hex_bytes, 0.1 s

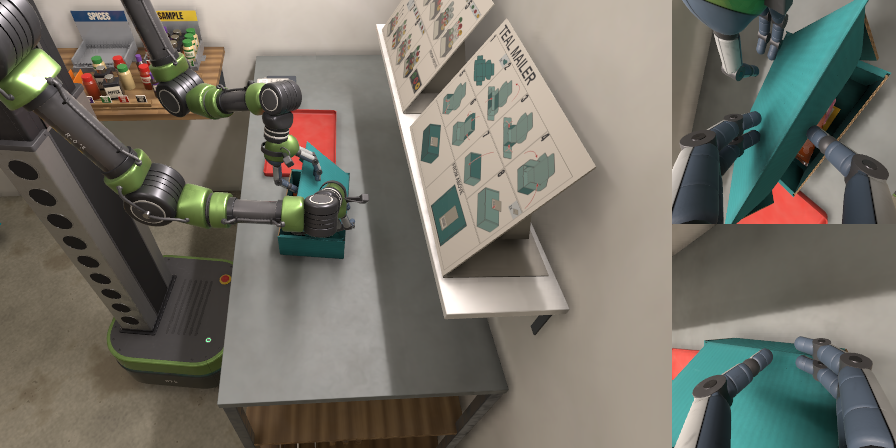R 47 871 762, 31 87 39, 6 39 -92, 24, tips 0 -21 145, 12 20 147, -12 20 146. L -65 814 826, 48 87 -8, -84 44 -33, 50, tips 0 34 146, 12 -33 147, -12 -33 147. Base. Camera 1806, 2 77 64, 100 -2 0

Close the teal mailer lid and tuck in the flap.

7EE801806800800800CFE8008008008008008008008008007E583180B7E77F28129E7800800800800800800800800800800800800
